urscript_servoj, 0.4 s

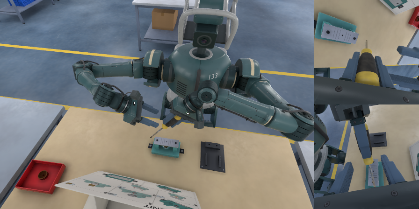R joints 101 73 -82 119 -35 70 126, 336 -149 241, -14 80 -58, 98 18 1, 56. L joints 101 20 -75 117 -85 69 -68, 326 -93 210, 10 -56 -82, 15 -81 57, 29. Torso joints 332. Base. Camera 758 -59 790, -66 -13 -74, -18 98 -1
servoj([1.7577, 1.2697, -1.4232, 2.0806, -0.6058, 1.2211, 2.1904]) # right
rq_move(126) # right
servoj([1.7582, 0.3414, -1.3159, 2.0491, -1.4811, 1.2001, -1.1839]) # left
rq_move(188) # left
set_torso([0.332])
set_base([0.000, 0.000, 0.0000])

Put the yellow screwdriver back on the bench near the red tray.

servoj([1.7437, 1.2546, -1.4359, 2.1134, -0.6308, 1.1679, 2.2034]) # right
servoj([1.7586, 0.3416, -1.3150, 2.0490, -1.4802, 1.2002, -1.1839]) # left
rq_move(255) # left
set_base([0.000, 0.000, -0.0001])
